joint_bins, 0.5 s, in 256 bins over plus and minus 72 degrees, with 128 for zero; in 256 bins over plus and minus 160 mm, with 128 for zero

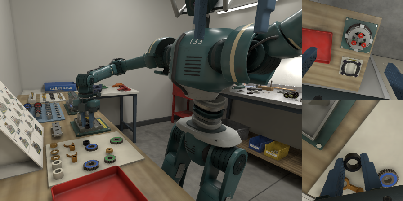R joints 61 65 -77 109 74 -81 -7, 409 -312 69, 0 0 -100, -78 63 0, 26. L joints 5 126 29 117 -43 98 -141, 289 300 433, 0 0 -100, 0 100 0, 110. Torso joints 477. Base. Camera 564 515 379, -50 -83 -23, -86 51 3

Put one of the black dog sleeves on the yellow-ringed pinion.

135 151 138 129 144 119 106 1 128 128 128 128 128 128 128 255 128 128 128 128
